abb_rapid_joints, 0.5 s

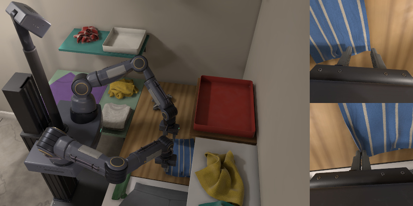R joints 16 87 53 70 -88 71 -32, 572 -55 783, 4 -1 -100, 100 -6 4, 2. L joints 17 70 29 77 -64 54 -61, 559 164 786, 1 0 -100, -98 20 -1, 47. Torso joints 565. Base. Camera 681 -927 2154, -13 70 -70, 99 16 -2
T_ROB_R: MoveAbsJ [15.7,86.7,52.7,70.0,-88.1,71.2,-32.2], vmax, fine, tool0;
T_ROB_R: g_MoveTo 2.3;
T_ROB_L: MoveAbsJ [17.2,69.9,28.6,77.5,-63.7,53.9,-60.8], vmax, fine, tool0;
T_ROB_L: g_MoveTo 47.1;
Set_torso [565.1];
Set_base [0.0,0.0,0.0];

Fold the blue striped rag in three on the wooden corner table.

T_ROB_R: g_MoveTo 4.1;
T_ROB_L: MoveAbsJ [16.2,69.4,25.4,78.6,-62.0,51.2,-45.6], vmax, fine, tool0;
T_ROB_L: g_MoveTo 44.1;
Set_base [0.3,0.0,0.0];
